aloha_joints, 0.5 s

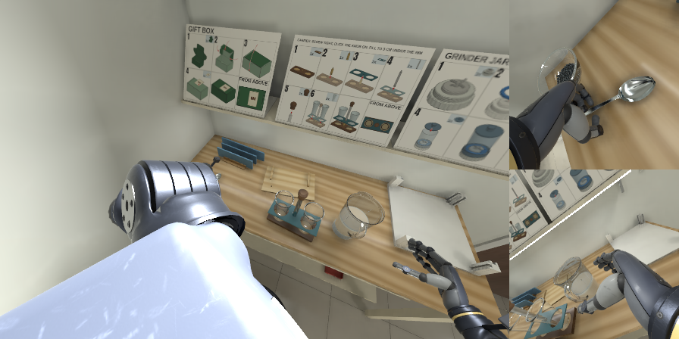R joints 77 45 -126 91 -101 -27 -106, 543 -89 225, -4 93 -36, 100 4 0, 89, tips 15 -5 124, 21 99 125, 4 98 125, -12 99 122, -27 95 107. L joints -35 38 24 82 24 -69 102, 169 627 0, 11 -20 -97, 45 -86 23, 11, tips 17 -28 106, 18 -66 106, 6 -44 74, -10 -40 66, -21 -39 59. Torso joints 918. Base. Head 55 50. Camera 93 61 776, 37 53 -76, 82 -57 0
[-0.610, 0.660, 0.422, 1.435, 0.412, -1.202, 1.774, 0.12, 0.017, -0.028, 0.106, 0.018, -0.066, 0.106, 0.006, -0.044, 0.074, -0.010, -0.040, 0.066, -0.021, -0.039, 0.059, 1.339, 0.785, -2.194, 1.592, -1.758, -0.475, -1.851, 0.92, 0.015, -0.005, 0.124, 0.021, 0.099, 0.125, 0.004, 0.098, 0.125, -0.012, 0.099, 0.122, -0.027, 0.095, 0.107, 0.918, 0.000, 0.000, 0.000, 0.963, 0.871]

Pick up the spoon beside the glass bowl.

[-0.600, 0.659, 0.416, 1.415, 0.426, -1.189, 1.761, 0.02, 0.017, -0.035, 0.106, 0.018, -0.059, 0.108, 0.006, -0.044, 0.074, -0.010, -0.041, 0.066, -0.021, -0.039, 0.059, 1.340, 0.782, -2.192, 1.591, -1.755, -0.471, -1.853, 0.92, 0.015, -0.005, 0.124, 0.021, 0.098, 0.125, 0.004, 0.099, 0.125, -0.012, 0.098, 0.122, -0.028, 0.099, 0.105, 0.918, 0.000, 0.000, 0.000, 0.960, 0.870]
